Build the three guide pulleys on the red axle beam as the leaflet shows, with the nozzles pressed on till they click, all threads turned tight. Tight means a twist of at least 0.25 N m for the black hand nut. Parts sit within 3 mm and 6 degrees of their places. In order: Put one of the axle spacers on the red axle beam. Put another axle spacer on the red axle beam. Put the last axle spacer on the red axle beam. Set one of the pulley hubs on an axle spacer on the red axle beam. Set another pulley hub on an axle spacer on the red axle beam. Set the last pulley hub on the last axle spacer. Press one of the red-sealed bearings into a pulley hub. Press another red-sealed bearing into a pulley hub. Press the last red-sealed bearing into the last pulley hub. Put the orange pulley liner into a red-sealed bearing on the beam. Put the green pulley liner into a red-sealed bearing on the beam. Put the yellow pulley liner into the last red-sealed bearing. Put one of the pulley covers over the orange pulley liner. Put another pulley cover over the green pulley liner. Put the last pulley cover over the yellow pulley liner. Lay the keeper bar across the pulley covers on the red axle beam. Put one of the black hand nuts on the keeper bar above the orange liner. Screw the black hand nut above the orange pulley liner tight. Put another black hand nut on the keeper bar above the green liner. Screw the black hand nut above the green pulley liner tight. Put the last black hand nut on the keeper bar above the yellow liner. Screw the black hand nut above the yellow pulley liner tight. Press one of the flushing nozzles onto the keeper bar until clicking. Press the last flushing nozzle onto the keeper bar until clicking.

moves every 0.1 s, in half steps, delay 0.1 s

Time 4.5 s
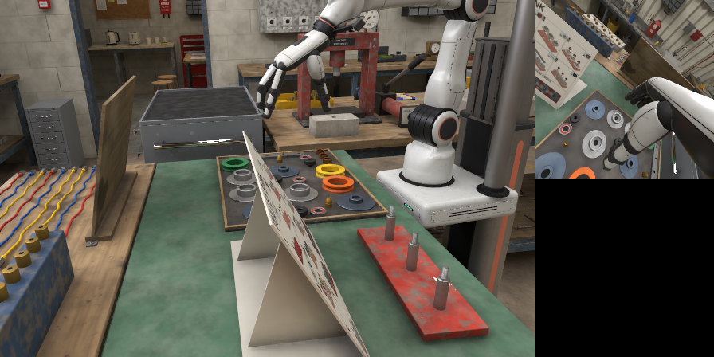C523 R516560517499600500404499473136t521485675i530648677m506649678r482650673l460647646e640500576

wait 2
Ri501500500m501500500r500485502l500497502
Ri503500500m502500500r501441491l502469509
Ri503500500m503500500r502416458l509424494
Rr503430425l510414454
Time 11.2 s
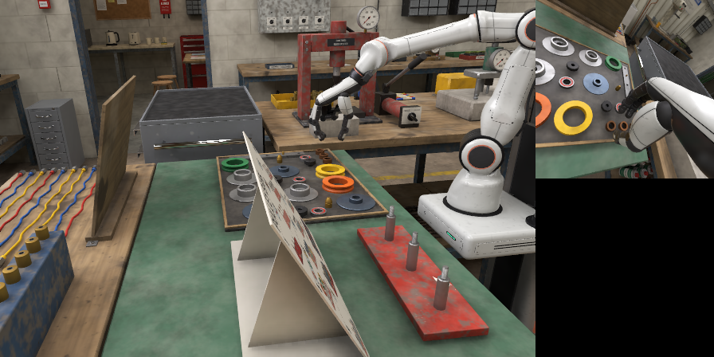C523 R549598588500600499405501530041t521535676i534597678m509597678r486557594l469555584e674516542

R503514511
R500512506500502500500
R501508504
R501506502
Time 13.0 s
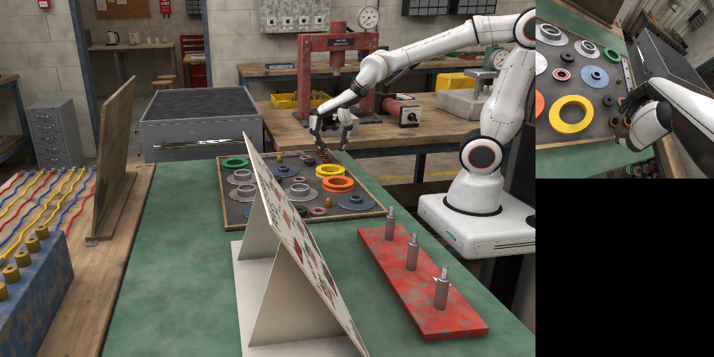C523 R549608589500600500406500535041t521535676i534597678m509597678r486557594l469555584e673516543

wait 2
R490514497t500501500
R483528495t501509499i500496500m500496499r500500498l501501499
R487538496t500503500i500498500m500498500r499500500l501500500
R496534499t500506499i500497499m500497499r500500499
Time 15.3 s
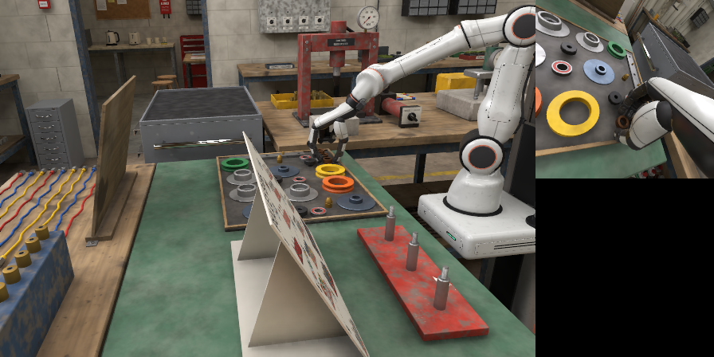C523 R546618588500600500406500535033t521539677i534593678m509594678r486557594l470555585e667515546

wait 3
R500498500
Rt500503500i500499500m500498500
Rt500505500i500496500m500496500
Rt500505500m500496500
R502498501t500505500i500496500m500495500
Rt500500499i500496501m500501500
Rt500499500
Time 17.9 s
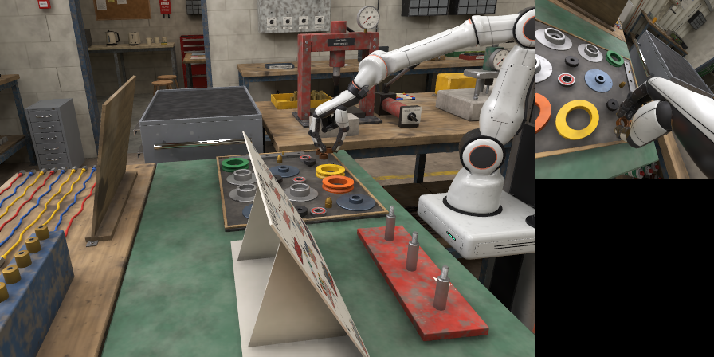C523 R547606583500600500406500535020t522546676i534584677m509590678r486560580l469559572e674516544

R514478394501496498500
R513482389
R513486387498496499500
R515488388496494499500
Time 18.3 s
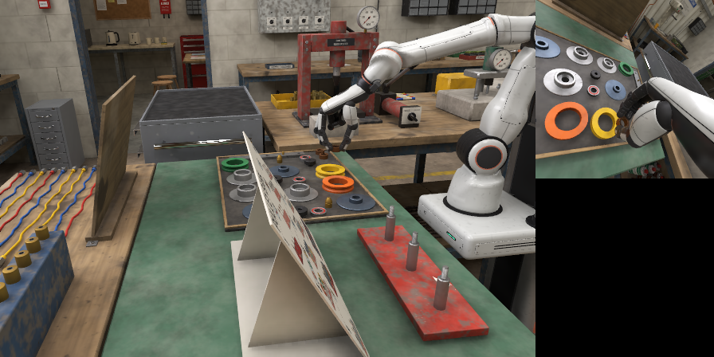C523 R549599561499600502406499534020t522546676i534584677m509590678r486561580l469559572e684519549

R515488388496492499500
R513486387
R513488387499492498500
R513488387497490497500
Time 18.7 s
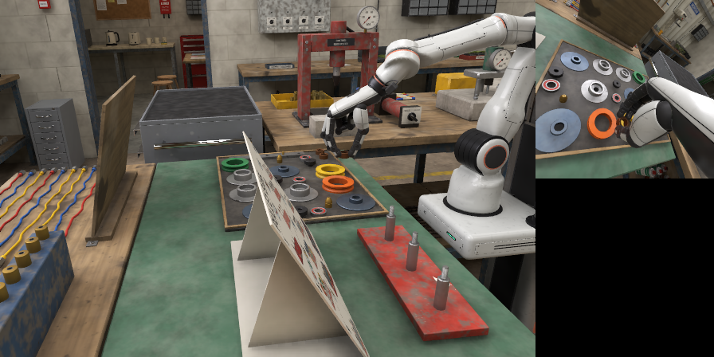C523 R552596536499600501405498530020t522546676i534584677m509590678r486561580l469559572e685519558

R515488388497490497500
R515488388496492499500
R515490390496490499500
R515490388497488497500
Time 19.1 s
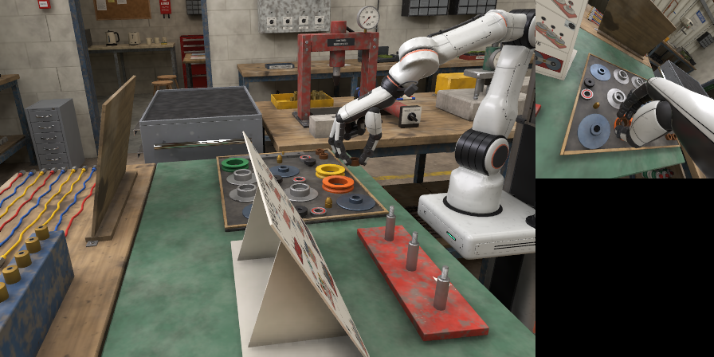C523 R555594512499600501403498524019t521546676i534584677m509590678r486561580l469559572e676517563

R517490388497486497500
R517490388498486499500
R517490388498486499500
R517490390497486497500
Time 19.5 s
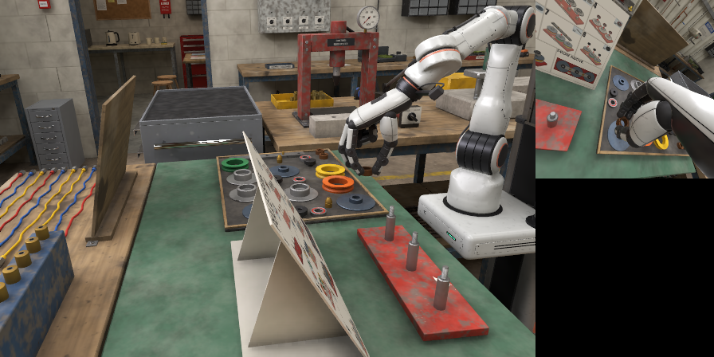C523 R559591488499600501401499516019t521546676i534584677m509590678r486561580l469559572e665515559

R517490390497488497500
R517490388496488499500i498492498m499483493
R515490388496488499500
R515490390496488499500
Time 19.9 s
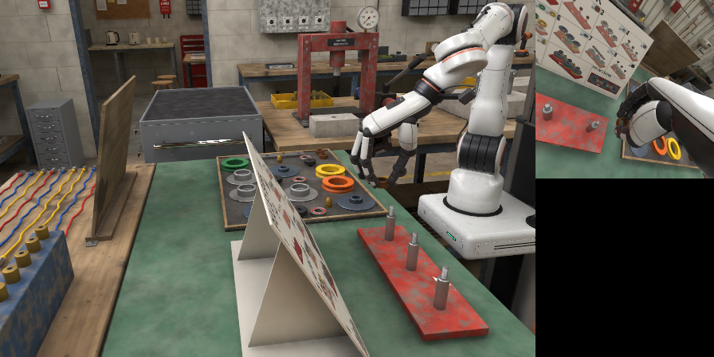C523 R562589463499600501400499507020t522546676i534584677m509590678r486561580l469559572e656514549

R517490390498490499500
R517490390498490499500
R517490388496490499500
R516492394496490499500
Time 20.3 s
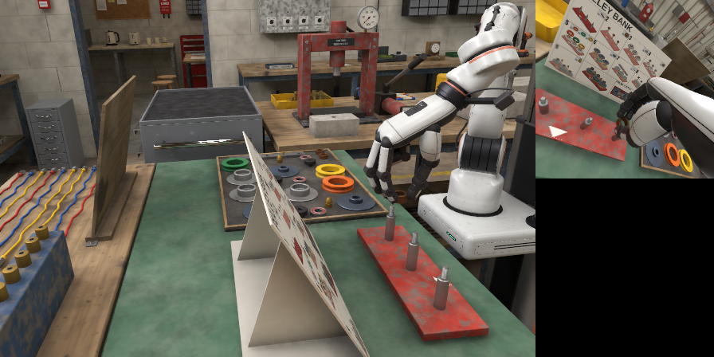C523 R566587439499600501400499499020t522546676i533584677m509590678r486561580l469559572e648516535

R516492401498492499500
R513492410498492499500
R512494422
R510496430496494499500
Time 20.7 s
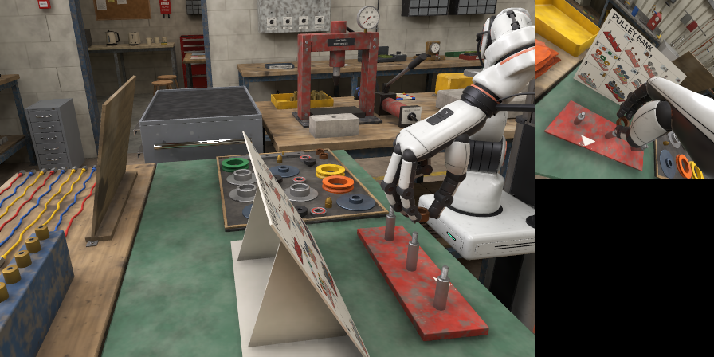C523 R569585417500600502400500493020t522546676i533584677m509590678r486561580l469559572e643521519

R509502440
R508504450498496501500
R508506459498496501500
R505506468t500527491i499491497m499483492
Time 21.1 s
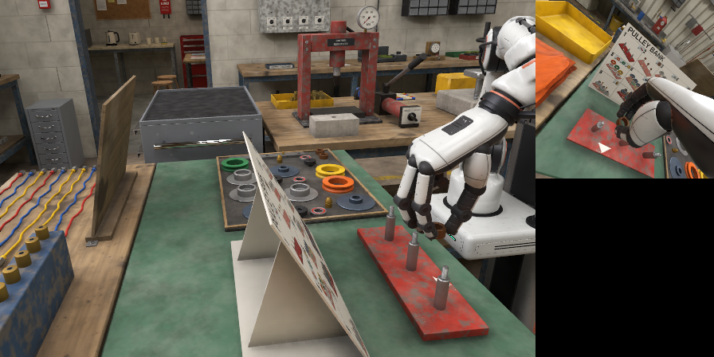C523 R571585403500600501400500490020t522546676i533584677m509590678r486561580l469559572e640527507

R503508476498498499500
R502510484
R503510490
R504508495
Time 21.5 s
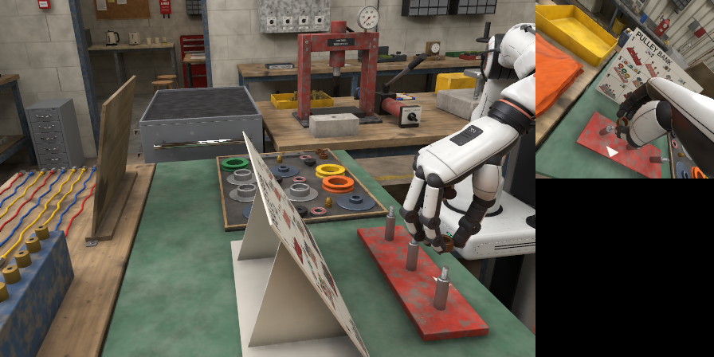C523 R571588397500600501401500489019t521547676i534584677m508591678r486561580l469559572e639530503

R502506499
R501504502
R499502502
hold
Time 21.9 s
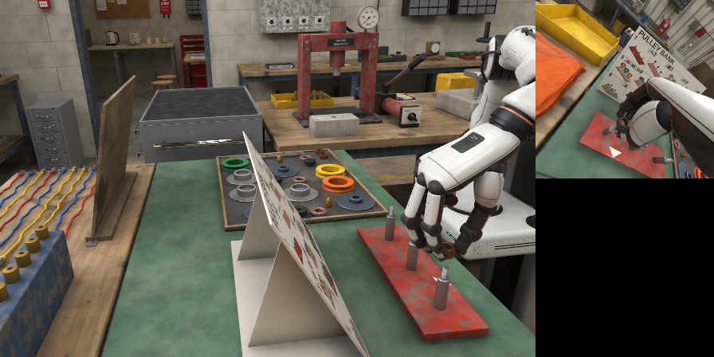C523 R572590396500600500401500489019t521547676i534584677m508591678r486561580l469559572e639530502

R501498502
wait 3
R501496504
hold
hold
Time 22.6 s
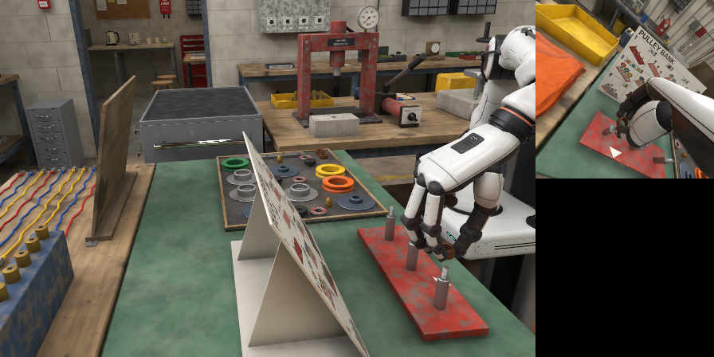C523 R572590396500600500401500489019t521547676i534584677m508591678r486561580l469559572e639530502

R501498502500498500500
Rt500526491i498492497m500482492
hold
hold
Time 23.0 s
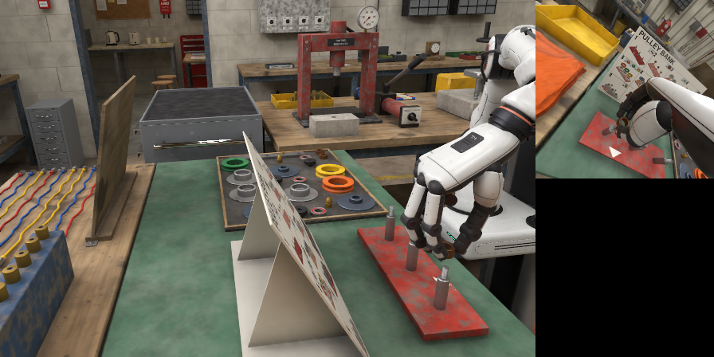C523 R572590396500600500401500488019t521547676i534583677m508591678r486561580l469559572e639530503

hold
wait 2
R506516500
R511536497
R511548497
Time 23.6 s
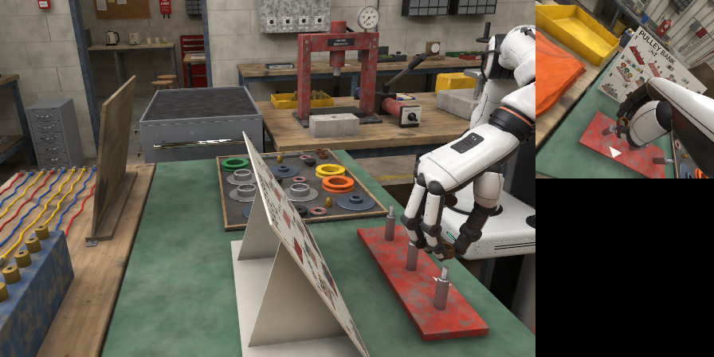C523 R572591396500600500401500488019t521547676i534583677m508591678r486561580l469559572e639530502

R504544501
R501530504
R499520504
hold
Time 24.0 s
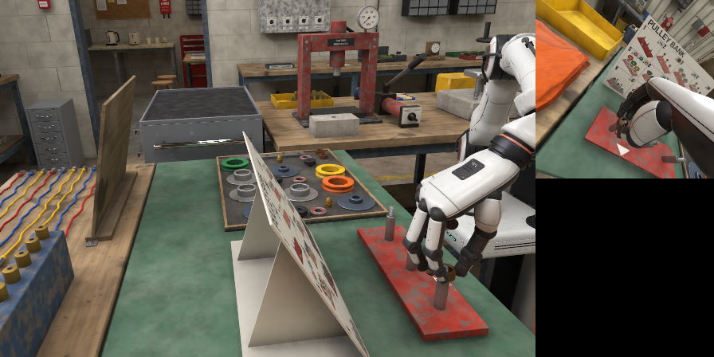C523 R573601395500600500401500488019t521547676i534583677m508591678r486561580l469559572e640530502

R501504502
hold
hold
R501516502
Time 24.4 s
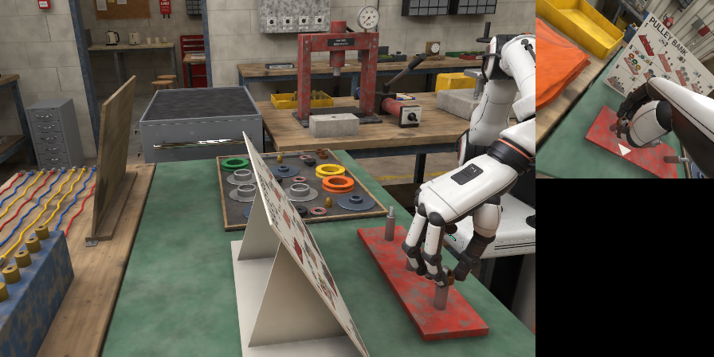C523 R573602395500600500401500488019t521547676i534583677m508591678r486561580l469559572e640530502

R501536502t500526491i498493498m500481491
R501548502
R501546502
R501538502
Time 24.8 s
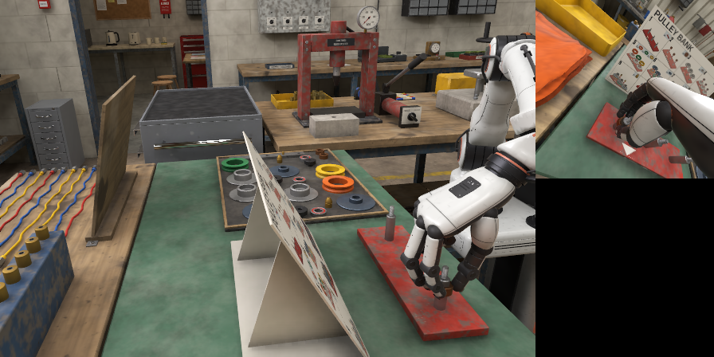C523 R573609395500600500401500488019t521547676i533584677m508591678r486561580l469559572e639531501

R501528502
R501512502
R501502502
hold
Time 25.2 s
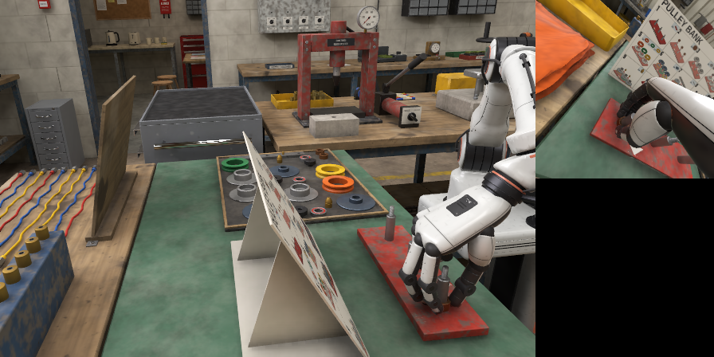C523 R573616395500600500401500488019t521547676i533584677m508591677r486561580l469559572e639531500

hold
Rt500513496i499496499m500490496
Rt501500500i500499500m500499500
Rt500499500i500501500m500501500
Rt500499500i500502500m500501500
Rt500499500i500502500m500502500
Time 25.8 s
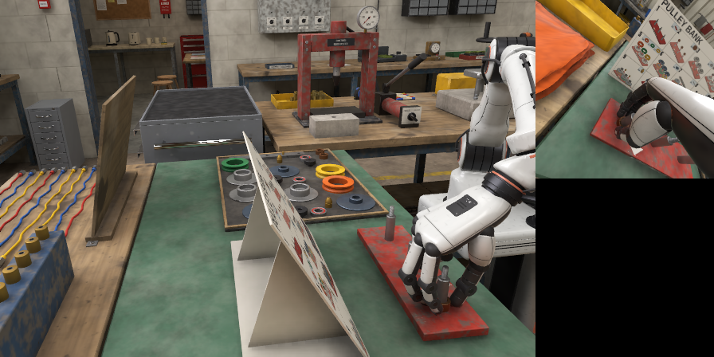C523 R573616395500600500401500488023t521545676i534585678m508593678r486561580l469559572e639531500

Rt500498500i500503500m500502500
Rt500493500i500509500m500506500r500500504l501498504
Rm501505500r500498505l500498504
Rm501502500r500497510l501498508
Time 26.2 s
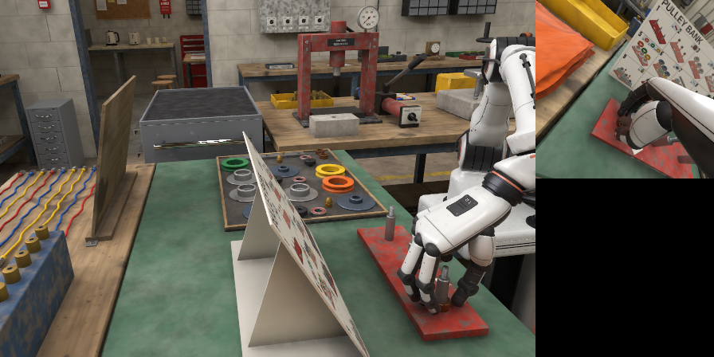C523 R573616395500600500401500488033t521540676i534592678m508597678r486560582l469558574e639531500

Rm501498500l501498506
Rm500497500r500500505l500500504
Rr500500503l500500502
R499484502r500500503l500500503
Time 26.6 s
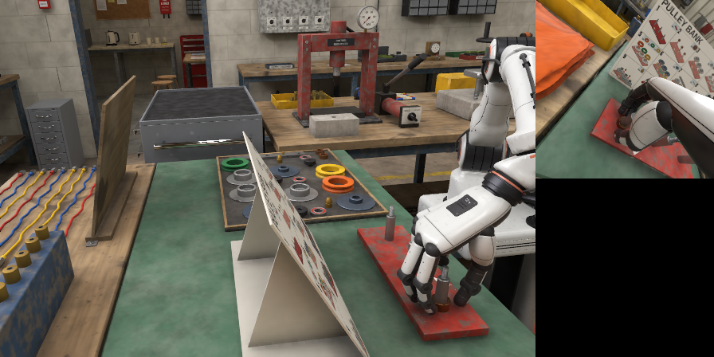C523 R573616395500600500401500488037t521537676i534595678m509596678r486558590l469556581e639531500

R499458502
R501430502l501500502
R501408502l501500501
R500402515i500501500m500501500
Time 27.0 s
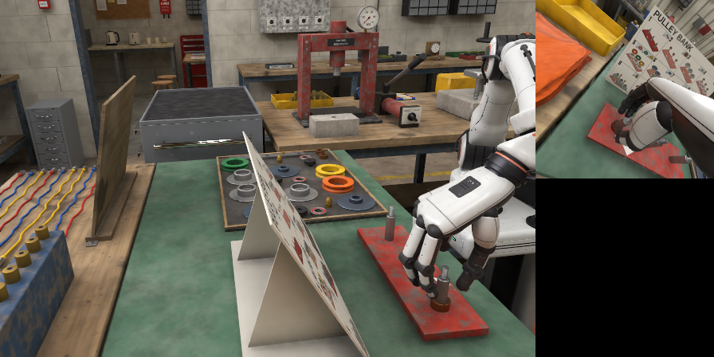C523 R573605395500600500401500488037t521537676i534595678m509596678r486558593l470556584e639530502

R495412540500498500500r500499501
R490438570500496500500
R488466594500496500500
R486488608500494500500
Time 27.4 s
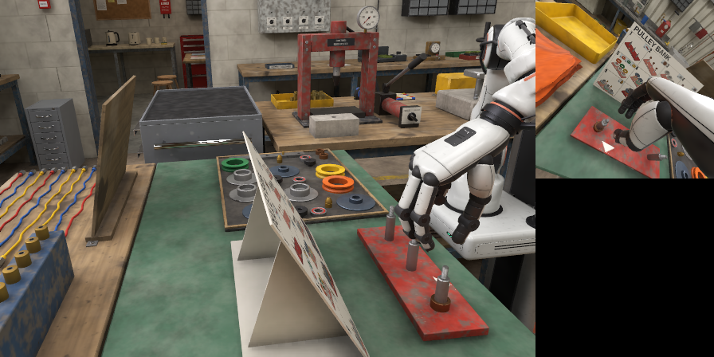C523 R572589406500600499401499486038t521537676i534596678m509597678r486557594l470556584e641525510

R485498610501494498500
R483500610502494499500
R483504610502494501500
R485504610502492501500
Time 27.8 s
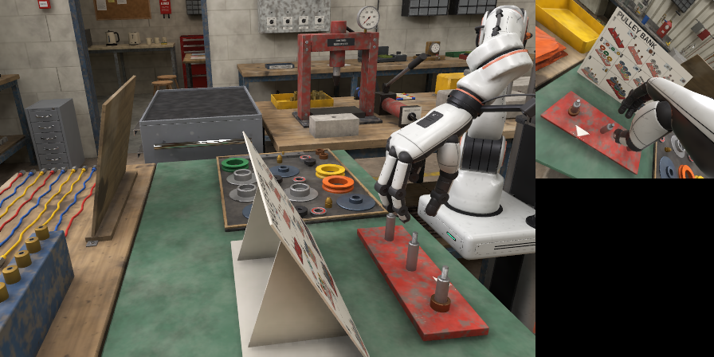C523 R568589430500600499402500481038t521537676i534596678m509597678r486557594l470556585e647517531

R485504610502492501500
R485504610502492501500
R485506612502492499500
R486506608502490499500
